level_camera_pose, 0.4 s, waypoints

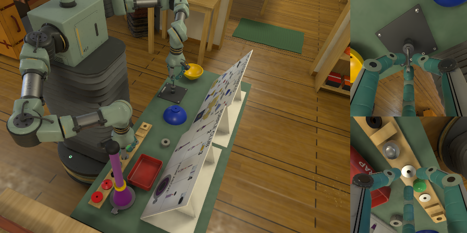R -150 870 586, 0 100 -1, -13 1 99, 29, tips 0 -23 146, 20 11 146, -20 11 146. L 48 801 1007, 0 100 0, -38 0 -92, 13, tips 0 15 146, 13 -7 147, -13 -7 146. Base. Camera 915, 5 74 67, 100 -7 0
R463718396500600499487501599029t500500500i500500500m500500500 L512700502500600500462500408013t500500500i500500500m500500500 B500500500

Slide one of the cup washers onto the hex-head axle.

R463718397500600499487501599030 L512699502500600500462500408020t500503500i502498500m497498500
